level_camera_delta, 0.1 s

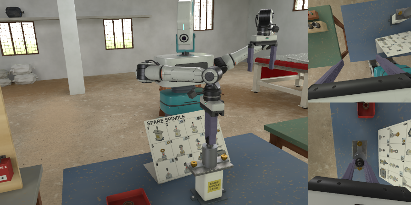R 208 425 881, 0 100 0, -17 0 99, 32. L 550 212 1264, 0 100 0, -94 0 -33, 128. Base. Camera 689, -1 29 96, 100 4 0

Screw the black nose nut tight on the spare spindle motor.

R499500500500501500511 L500500500 B500500500
